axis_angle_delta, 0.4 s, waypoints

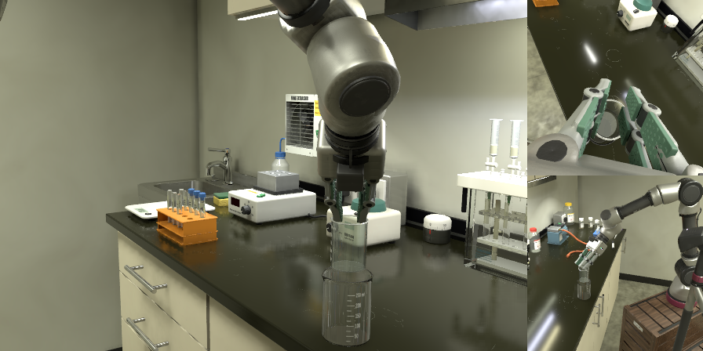R 511 430 199, -4 71 -71, 100 5 -1, 24. Camera 554 -319 353, -22 96 -16, 98 22 0

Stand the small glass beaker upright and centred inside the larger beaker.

position: -0.1 -0.1 -5.5
